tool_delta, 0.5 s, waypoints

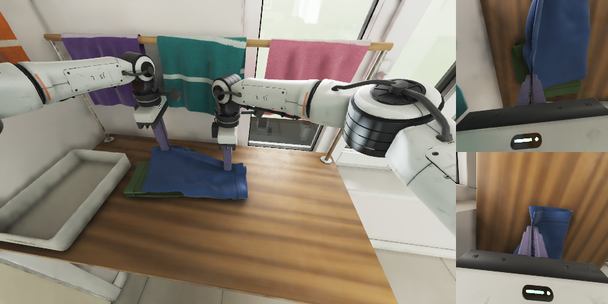R -1 424 404, 0 100 -3, -3 -4 -100, 5. L -220 387 463, 0 100 3, -4 3 -100, 5. Base. Head 0 42. Camera 468, 0 67 74, 100 0 0

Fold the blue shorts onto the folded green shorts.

R502481513503500500495 L502478520507501500502 B500500500 E499500
